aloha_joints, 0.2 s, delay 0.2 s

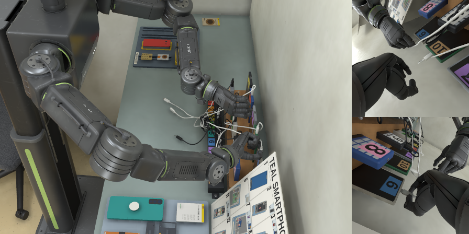R joints 87 46 -123 83 -107 -27 120, 663 -176 180, 95 13 -28, -11 99 9, 0, tips 14 30 91, 15 48 93, 5 38 53, -8 36 47, -18 35 43. L joints 76 17 -101 95 -17 -56 18, 627 -54 234, 96 22 -14, -23 97 -1, 6, tips 14 -26 90, 15 -53 92, 5 -37 62, -9 -34 55, -18 -32 50. Torso joints 789. Base. Camera 492 -991 1109, -7 70 -71, 99 11 0
[1.325, 0.304, -1.769, 1.654, -0.302, -0.976, 0.313, 0.07, 0.014, -0.026, 0.090, 0.015, -0.053, 0.092, 0.005, -0.037, 0.062, -0.009, -0.034, 0.055, -0.018, -0.032, 0.050, 1.515, 0.807, -2.143, 1.448, -1.874, -0.467, 2.101, 0.00, 0.014, 0.030, 0.091, 0.015, 0.048, 0.093, 0.005, 0.038, 0.053, -0.008, 0.036, 0.047, -0.018, 0.035, 0.043, 0.789, 0.000, 0.000, 0.000]

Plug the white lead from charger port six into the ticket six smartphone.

[1.325, 0.302, -1.769, 1.648, -0.301, -0.972, 0.313, 0.07, 0.014, -0.026, 0.090, 0.015, -0.053, 0.091, 0.005, -0.037, 0.062, -0.009, -0.034, 0.055, -0.018, -0.033, 0.049, 1.479, 0.798, -2.133, 1.417, -1.870, -0.504, 2.112, 0.00, 0.019, 0.058, 0.068, 0.023, 0.020, 0.067, 0.005, 0.038, 0.054, -0.008, 0.037, 0.047, -0.018, 0.035, 0.042, 0.789, 0.000, 0.000, 0.000]
